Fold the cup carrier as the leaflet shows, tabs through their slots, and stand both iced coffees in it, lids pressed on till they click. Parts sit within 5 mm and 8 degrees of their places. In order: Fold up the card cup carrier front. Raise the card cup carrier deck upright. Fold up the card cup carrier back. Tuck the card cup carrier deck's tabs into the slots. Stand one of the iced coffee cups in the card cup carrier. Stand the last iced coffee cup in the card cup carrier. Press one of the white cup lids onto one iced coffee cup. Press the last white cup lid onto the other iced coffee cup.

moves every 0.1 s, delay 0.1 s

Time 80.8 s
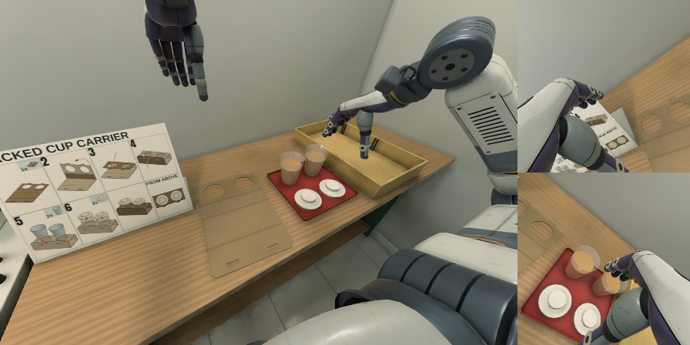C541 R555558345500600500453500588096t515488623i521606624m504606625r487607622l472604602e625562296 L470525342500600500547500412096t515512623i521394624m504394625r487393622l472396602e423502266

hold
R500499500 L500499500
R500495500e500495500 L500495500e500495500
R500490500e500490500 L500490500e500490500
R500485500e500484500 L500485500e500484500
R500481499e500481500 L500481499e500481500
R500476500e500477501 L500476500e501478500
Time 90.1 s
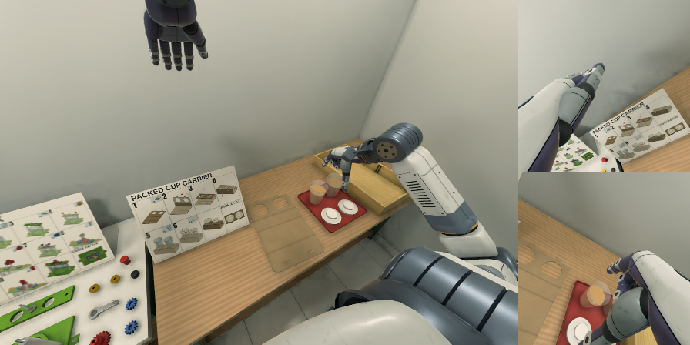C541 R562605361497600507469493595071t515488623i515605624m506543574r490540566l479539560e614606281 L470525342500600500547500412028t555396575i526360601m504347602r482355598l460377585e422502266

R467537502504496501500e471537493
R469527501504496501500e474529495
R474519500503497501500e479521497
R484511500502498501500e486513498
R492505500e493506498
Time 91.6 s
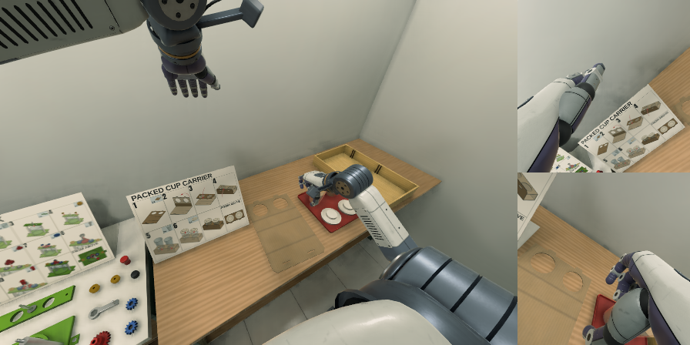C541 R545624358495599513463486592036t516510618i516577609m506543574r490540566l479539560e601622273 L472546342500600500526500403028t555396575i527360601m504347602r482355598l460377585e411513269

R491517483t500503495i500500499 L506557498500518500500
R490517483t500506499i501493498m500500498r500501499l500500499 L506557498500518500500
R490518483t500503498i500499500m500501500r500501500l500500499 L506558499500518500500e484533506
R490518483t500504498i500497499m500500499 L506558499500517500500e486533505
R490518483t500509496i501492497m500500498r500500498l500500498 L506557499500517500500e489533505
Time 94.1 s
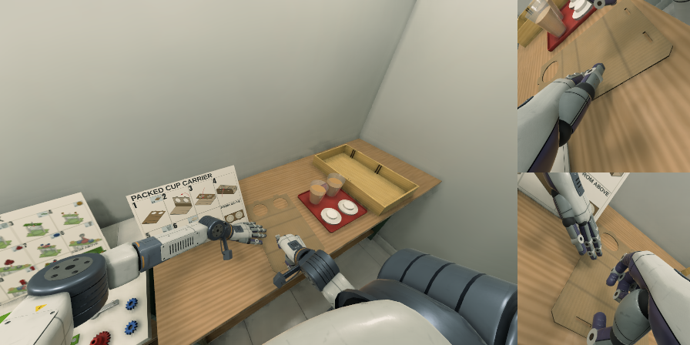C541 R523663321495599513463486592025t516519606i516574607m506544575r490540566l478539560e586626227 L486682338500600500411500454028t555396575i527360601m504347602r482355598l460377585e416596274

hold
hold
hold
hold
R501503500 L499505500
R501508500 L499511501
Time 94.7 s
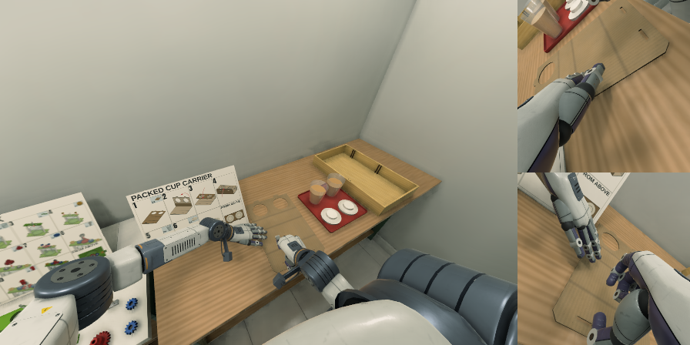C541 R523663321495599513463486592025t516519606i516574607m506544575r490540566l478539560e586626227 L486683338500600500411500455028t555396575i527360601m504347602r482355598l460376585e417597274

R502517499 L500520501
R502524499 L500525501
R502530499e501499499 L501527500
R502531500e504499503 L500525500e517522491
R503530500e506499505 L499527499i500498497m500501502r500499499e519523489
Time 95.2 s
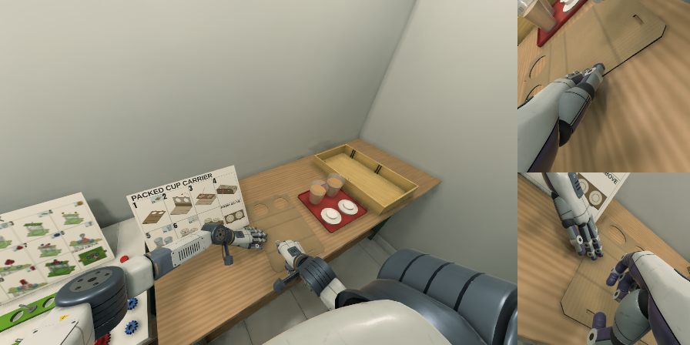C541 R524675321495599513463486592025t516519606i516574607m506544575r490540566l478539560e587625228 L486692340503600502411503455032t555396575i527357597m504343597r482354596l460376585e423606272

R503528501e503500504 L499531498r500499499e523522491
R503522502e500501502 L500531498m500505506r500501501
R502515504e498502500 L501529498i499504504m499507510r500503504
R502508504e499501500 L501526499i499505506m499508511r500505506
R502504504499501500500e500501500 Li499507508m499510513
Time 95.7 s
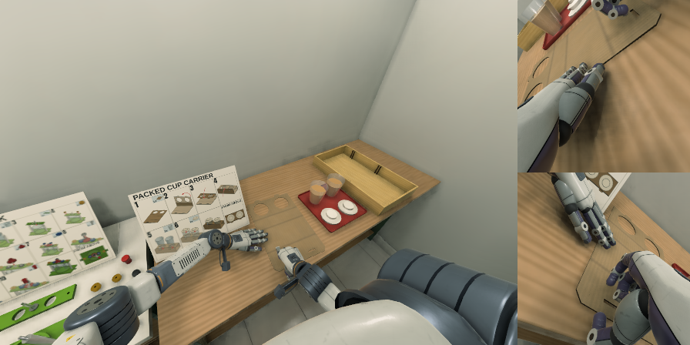C541 R526684321495599513463486592025t516519606i516574607m506544575r490540566l478539560e588626230 L487697341510599507411512455037t555396575i528350588m505338590r483349589l460377585e426614267

Li499508509m499512515r499506508
Li498509509m498514517r499510512
L501522497m498515517r499511512
Lm498515517r499511512
Li499507507m498516517r499511512
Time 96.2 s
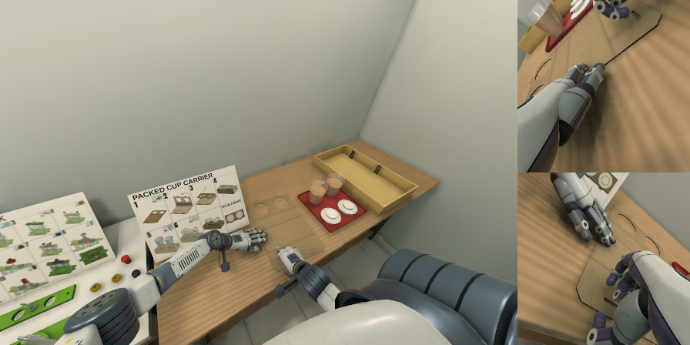C541 R526684321495599513464486592025t516519606i516574607m506544575r490540566l478539560e588626230 L487696341511599509412514455035t555396575i527353591m505341594r482352593l460377585e426614267

Li499507508r500512513
Li499508509
R501502505 Li499508510m499516516r500513514
R501503507 Li499509511m499517517
Lm499518519r500514515
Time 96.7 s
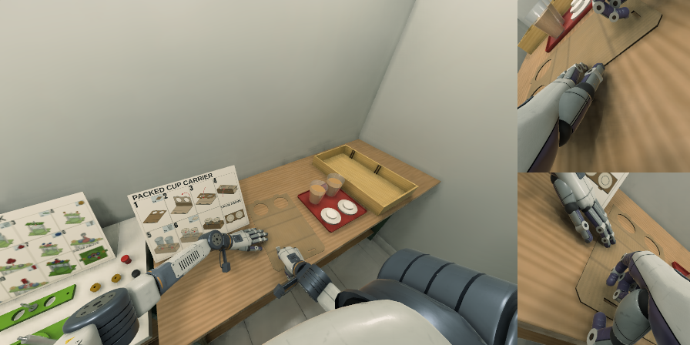C541 R526684322495599513464486592025t516519606i516574607m506544575r490540566l478539560e588626230 L487696341511599509412514455034t555396575i527353591m505341593r482352593l460377585e426614267

Li499510512m499520520
Lr500514515
Li499510512m498520521r500512513
Li499510512r500513514
R500504504 Lm499521521r500514514
R499508505 Li499510512m499521521r500515515
R498512506 Li499511513m499521521r501515515
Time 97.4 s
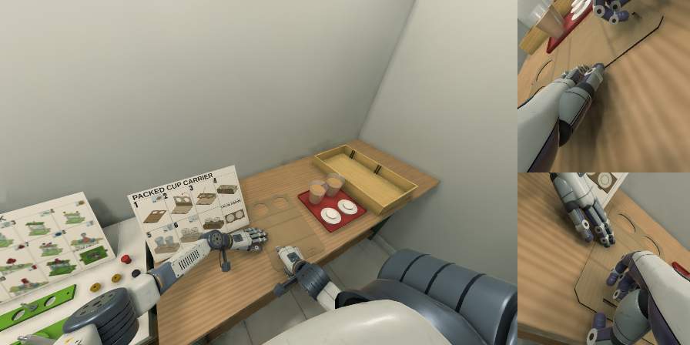C541 R525685322495599513464486592025t516519606i516574607m506544575r490540566l478539560e587626231 L487696342511599509412514455033t555396575i527354594m504343596r482354595l460377585e425614267

R498513506 Li499513514m499521521
R497511508 Lm499522521r501515514
R497507511 Li498513513m498522522
R497506514t501500500 Lm498523522
R496506516t502500501 Lm499525523
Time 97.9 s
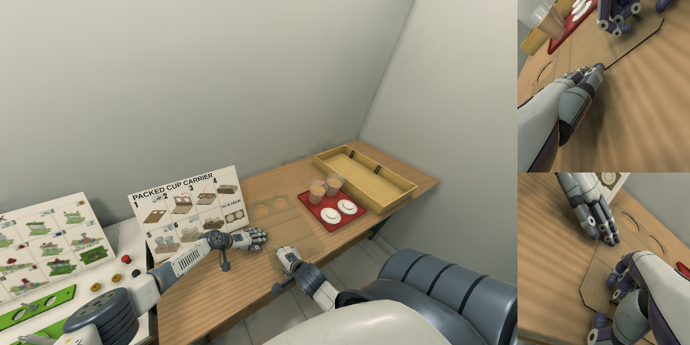C541 R524688325495599513464486592025t515519606i516574607m506544575r490540566l478539560e585628234 L487695342512599510412515455031t555396575i526356597m504344599r482356598l460377585e425614268

R496506516
L495529497489501513500i500511510m500525522
R497505513t502504499 Li501510510m501526522r503512511
R497502513t502505499 Li501511510
R497497514t502506498 Lr503511511
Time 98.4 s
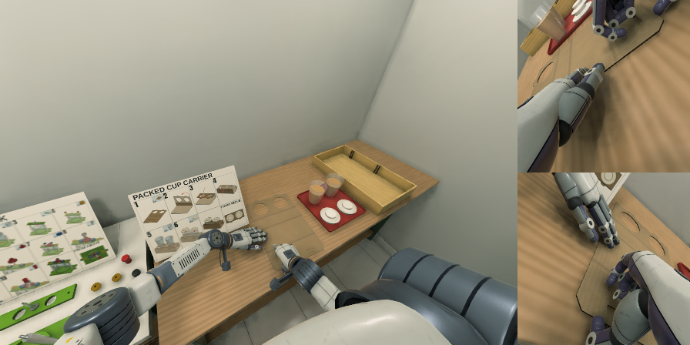C541 R523688327496599512464488592029t516515607i516574607m506544575r490540566l478539560e585629237 L487695343511599510412515456031t555396575i526357597m503345600r481357599l460377585e425614268

R496492514t502508498
R495486516t501509497 Lr503510510
R494481517t500510495 Li500510510m501526522r503511510
R492478521501500501500t500511494
R491477525t500512494 Li502510509m502527522r504510510
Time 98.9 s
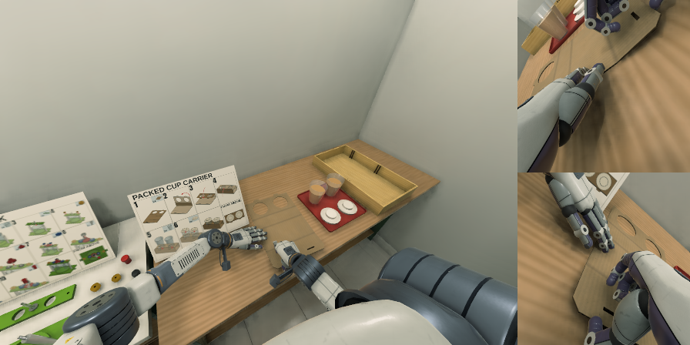C541 R522682328496599512464487592029t518515609i516574607m506544575r490540566l478539560e585630238 L487695343511599510412515454030t555396575i525357597m502345600r480356599l460377585e425614268

R490480528t500506497 Li503510509m503527522r505510509
R492483526t499497502 Lr505510509
R492487525t499495503 Li502511511m502527522
R492491524t498495502 Lm502528523r504510509
R493495520
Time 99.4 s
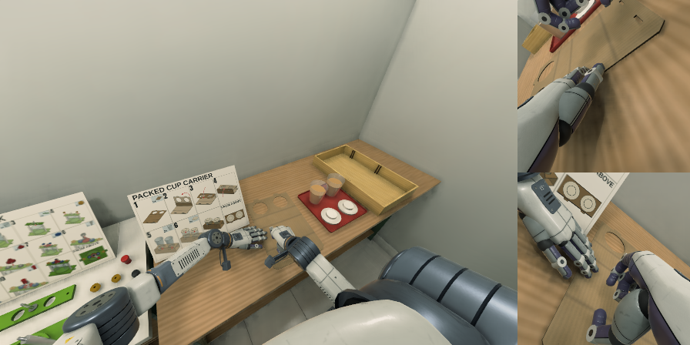C541 R518672339495599513464486592023t517521606i516574607m506544575r490540566l478539560e582634250 L487695343512599510412515454031t555396575i526357597m504345600r482356598l460377585e425614267

R497499512 Li502510510m502528523r505510510
Lm502529523
hold
Lm502530524r504509509
hold
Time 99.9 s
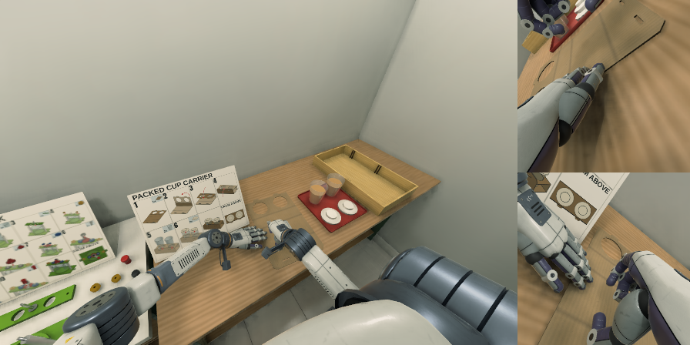C541 R517671342495599513464486592025t516519606i516574607m506544575r490540566l478539560e582635252 L487695343512599510413515454031t555396575i527357597m504345600r482356598l460377585e425614267

Li502510510m502531524
hold
R500503503
Lm502530524r504508509
hold
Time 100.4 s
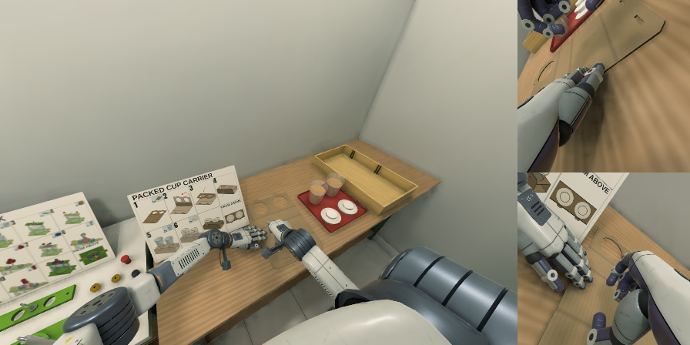C541 R517671342495599513464486592025t516519606i516574607m506544575r490540566l478539560e582635252 L487695343512599510413515454031t555396575i527357597m504345600r482356598l460377585e425614267

Lr504508508
hold
R500501503
R501498500
R503496494 Lm503530524
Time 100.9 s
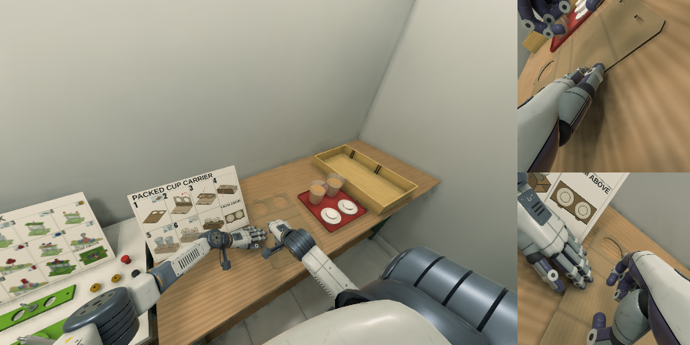C541 R517671342495599513464486592025t516519606i516574607m506544575r490540566l478539560e582634251 L487695343512599510413515454031t555396575i527357597m504345600r482356598l460376585e425614267

R509497482 Lr504508507
R513501471
R515511465 Lm502530524r504507507
R515520466 Li502509510r504508508
R511530476 Lr504507508
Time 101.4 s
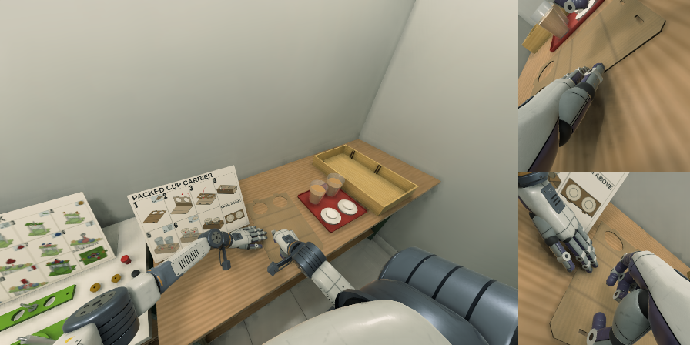C541 R522673327495599513464486592025t516519606i516574607m506544575r490540566l478539560e587628236 L487695343512599509413515454031t555396575i527356597m504345599r483356598l460377585e425614267

R506534489 Lr504508508
R502530499 Li501511511m502530524r504507508
R500521502 Li501512512
R500511503 Lr503507508
Li501512511r503508508
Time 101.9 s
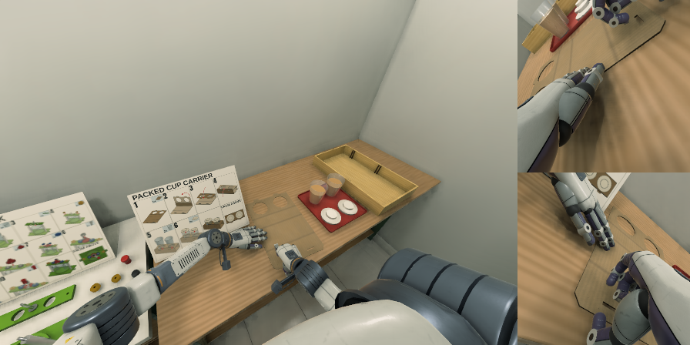C541 R524684324495599513464486592025t516519606i516574607m506544575r490540566l478539560e586627231 L487695343512599509413515454031t555396575i527356597m504345600r483355598l460377585e425614267

Lr503509508
Li501511510
Li501510509r503507507
R500504504
R500508505 Lr503507507
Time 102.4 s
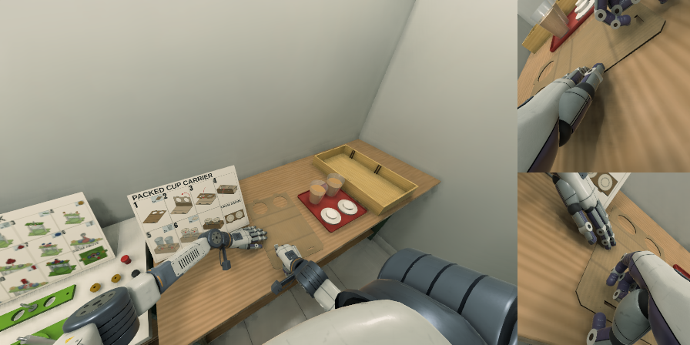C541 R524684324495599513464486592025t516519606i516574607m506544575r490540566l478539560e586627232 L487695343512599509413515454031t555396575i527357596m504345599r483355598l460377585e425614267

R500512505 Li501510510r503507507
R500514505 Li501511511
R499511507
R498507511 Li501510511
R497506514
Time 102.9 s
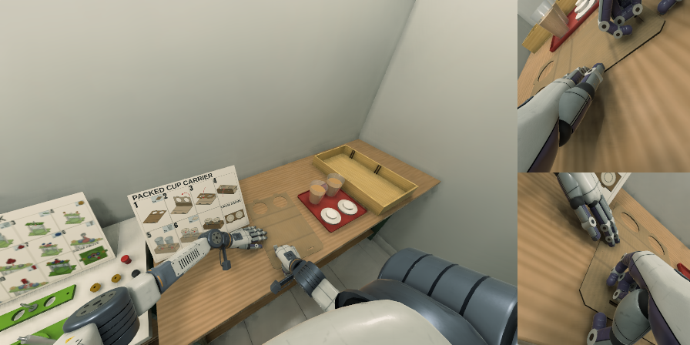C541 R523688326495599513464486592025t516519606i516574607m506544575r490540566l478539560e584629234 L487695343512599509413515454031t555396575i526356597m504345599r482356598l460377585e426614267

R496506517t501500500 Lr503506507
R495506517t501502500
Rt501504499 Li503511511
R496505514 Lm504530524r503506506
R497502514t502507498 Lm505530524r504505505
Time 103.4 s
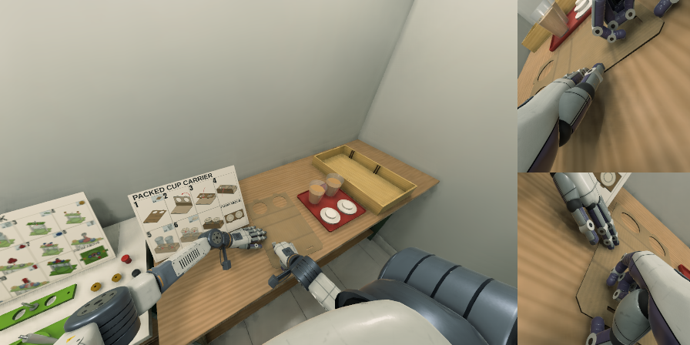C541 R522688328496599511464488592030t516514608i516574607m506544575r490540566l478539560e583630238 L487695344511599509413514453031t555396575i525356597m503345599r482355598l460377585e425614268

R496497514t502509497 Li504511510
R496492515t502510497e503501508 Lr504506506
R494487517t501511495e503502510 L497529492i504511510m505530524
R493481520t501513494e501503513
R491478523t500514493e498505515
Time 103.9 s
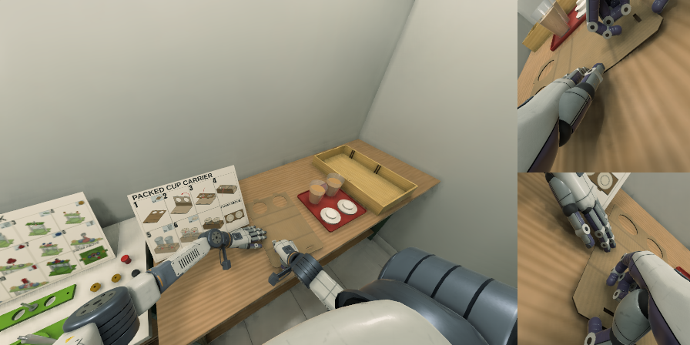C541 R522683329496599511464488592031t518513609i516574607m506544575r490540566l478539560e585630239 L486695344511599509413514452031t555396575i525357597m502345599r482355598l460377585e425613268

R490477527t500514492e496507520 Li505510510
R488478531e494509524 Li507510510m508530524
R489484530500500500500t499504497e492509526
R492487525t499495503 Li507511510m509530524
R494491522t499493504 Lm509530524
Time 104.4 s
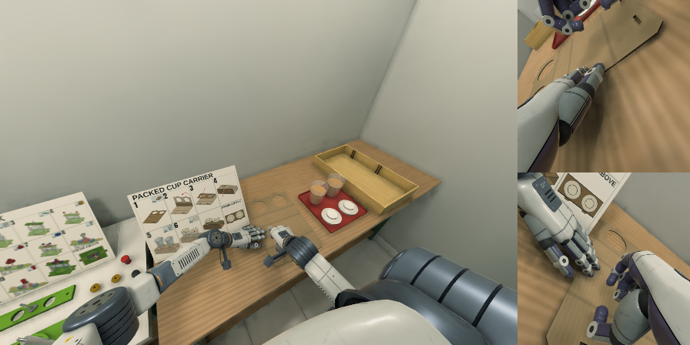C541 R518673340495599513464486592020t518524604i516574607m506544575r490540566l478539560e584634249 L487695343512599509414515452031t555396575i526356596m502344599r484355597l460376585e426613266

R495495518t499495503 Lr501506507
Li506511511m510530524r501506507
Li506512511r500506507
Li506512511m510530524
Li506512511m510530524r499506506
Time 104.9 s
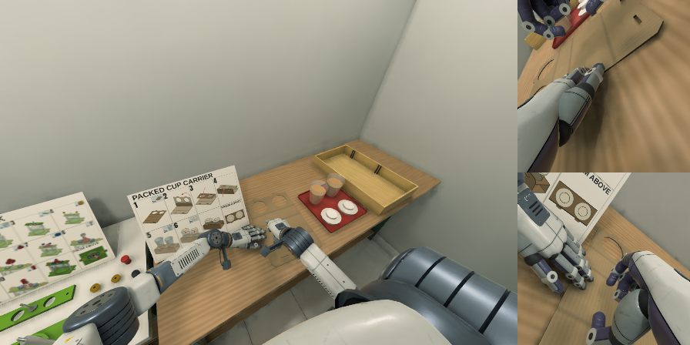C541 R516672344495599513464486592024t517520607i516574607m506544575r490540566l478539560e582635253 L487695343512599509414515452031t555396575i526356596m502344599r484355597l460377585e426613266

Li506512512m511530524
Li506513512
Li507512512r499506506
R501501502 Lm512530524
Lr498506507
hold
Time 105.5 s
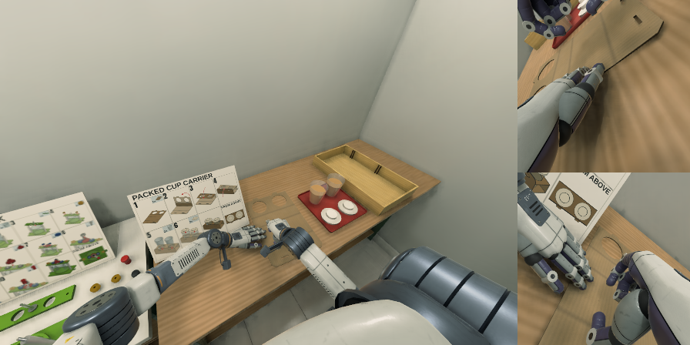C541 R516672344495599513464486592024t517520607i516574607m506544575r490540566l478539560e582635253 L487695343512599509414515451031t555396575i527356596m503344599r484355597l460377585e426613266

Lm512530524
Lr497506506
R502503499 Lm513530524
R508508483
R515515465 Lr497507507
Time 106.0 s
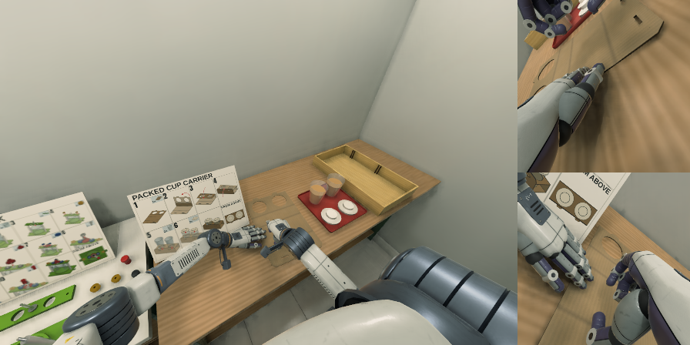C541 R517672341495599513464486592024t517520607i516574607m506544575r490540566l478539560e583634250 L487695343512599509414515451031t555396575i527356596m503344599r484355597l460377585e426613266

R517522457 Lr496507507
R516528462 Lm513531524
R510530477
R505529492 Lr496507507
R501524501 Lm514531524
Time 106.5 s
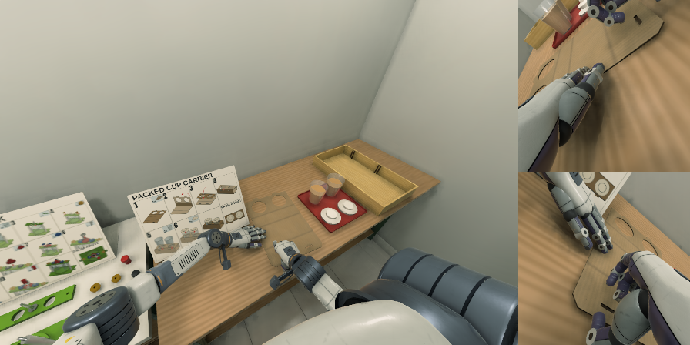C541 R523685326495599513464486592024t517519607i516574607m506544575r490540566l478539560e586628234 L487695343512599509414515451031t555396575i527356596m503344599r483355597l460377585e426613267

R500518504
R499510507 Li506513511r495507507
R498506510
R497506513
R497506513 Li506513512
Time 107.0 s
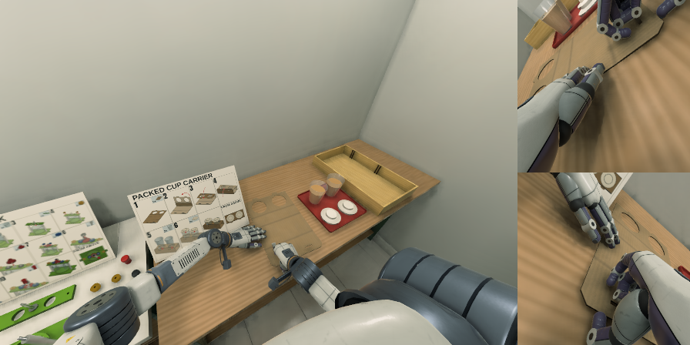C541 R521688328495599513464486592025t516519606i516574607m506544575r490540566l478539560e584630237 L486695344512599509414515451031t555396575i527357596m503344599r483355597l460377585e426613267

Lm515531524
R499506509t500501500
R499504509503499501500t500502500 Li506514513
R499502508506499503500
R499500508508500504500t500504499
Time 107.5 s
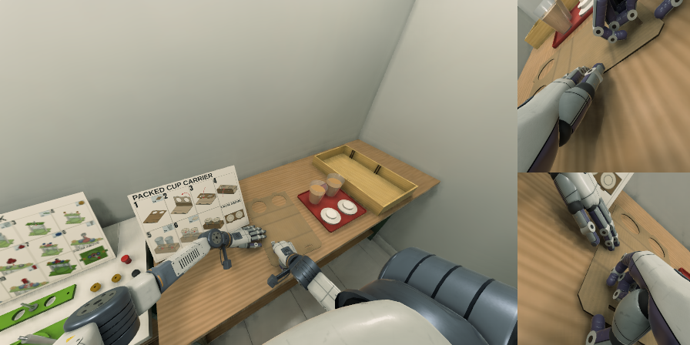C541 R521687329494599515463484591028t517516607i516574607m506544575r490540566l478539560e584630237 L487695344512599509414515451031t555396575i527357596m504344599r482355597l460377585e426613267

R499498508508501504500
R499496508510500504500t501505499e498497490 Lr496507507
R499493509511500504500t501506498e501496491 Lm515532524
R498491510512500505500t501507498e497497490
R497489511512500505500t500508497e490499486 Lm516532524
